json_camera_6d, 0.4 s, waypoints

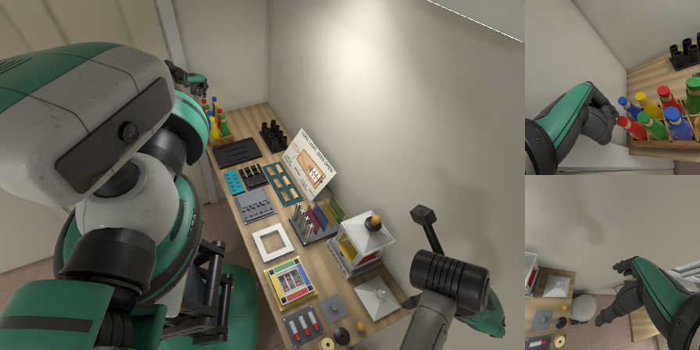R 323 235 466, -1 63 78, 100 3 -1, 96, tips 15 -12 123, 21 106 124, 4 106 125, -13 107 122, -28 104 102. L -273 -372 1214, 13 52 84, -71 64 -28, 0, tips 21 -43 80, 18 -45 124, 6 -44 75, -10 -41 66, -22 -38 60. Base. Camera 894, 1 -62 -78
{"right": {"position": [0.323, 0.235, 0.466], "rotation": [0.031, -0.780, 0.625, 0.999, 0.029, -0.014], "gripper": 0.096, "thumb": [0.015, -0.012, 0.123], "index": [0.021, 0.106, 0.124], "middle": [0.004, 0.106, 0.125], "ring": [-0.013, 0.107, 0.122], "little": [-0.028, 0.104, 0.102]}, "left": {"position": [-0.273, -0.372, 1.214], "rotation": [0.688, 0.565, -0.456, -0.713, 0.642, -0.281], "gripper": 0.000, "thumb": [0.021, -0.043, 0.080], "index": [0.018, -0.045, 0.124], "middle": [0.006, -0.044, 0.075], "ring": [-0.010, -0.041, 0.066], "little": [-0.022, -0.038, 0.060]}, "base": [0.000, 0.000, 0.000]}

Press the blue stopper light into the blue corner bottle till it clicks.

{"right": {"position": [0.323, 0.237, 0.465], "rotation": [0.031, -0.781, 0.624, 0.999, 0.029, -0.014], "gripper": 0.096, "thumb": [0.015, -0.012, 0.123], "index": [0.021, 0.106, 0.124], "middle": [0.004, 0.106, 0.125], "ring": [-0.013, 0.107, 0.122], "little": [-0.028, 0.104, 0.102]}, "left": {"position": [-0.237, -0.384, 1.222], "rotation": [0.688, 0.567, -0.454, -0.714, 0.642, -0.281], "gripper": 0.000, "thumb": [0.021, -0.044, 0.080], "index": [0.018, -0.047, 0.124], "middle": [0.006, -0.044, 0.075], "ring": [-0.010, -0.041, 0.066], "little": [-0.022, -0.038, 0.060]}, "base": [0.000, 0.000, 0.000]}
